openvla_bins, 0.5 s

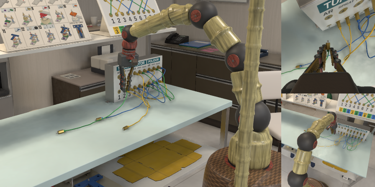R -75 -32 1872, -10 90 43, 90 -10 43, 13. Base. Camera 1467, 0 -95 -30

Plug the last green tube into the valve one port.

130 143 169 133 70 108 0 128 128 128
